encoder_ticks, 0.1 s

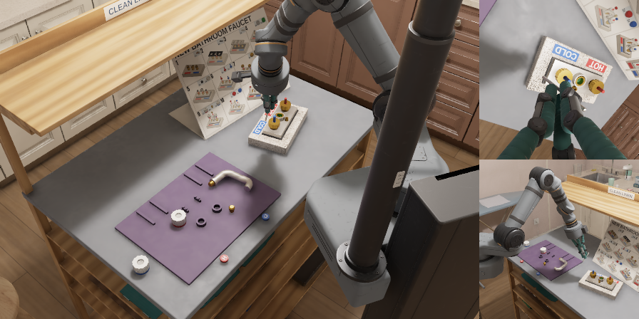R joints 22 -56 37 114 -54 29 135, 588 91 177, 33 -15 -93, 87 43 24, 6. Torso joints 892. Base. Camera -472 540 1072, 68 -23 -70, -32 -95 0
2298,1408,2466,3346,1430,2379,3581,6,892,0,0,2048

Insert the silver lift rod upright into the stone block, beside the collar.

2484,1211,2563,3297,1070,2446,3847,0,891,0,0,2048
